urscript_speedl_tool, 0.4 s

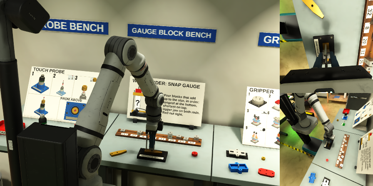R 79 783 1438, -1 100 0, 22 0 98, 23. Camera 847, 1 35 94, 100 -3 0

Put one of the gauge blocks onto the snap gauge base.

speedl(in_tool([0.000, 0.002, 0.022, 0.00, 0.00, 0.00]), a=5)
rq_move(157)
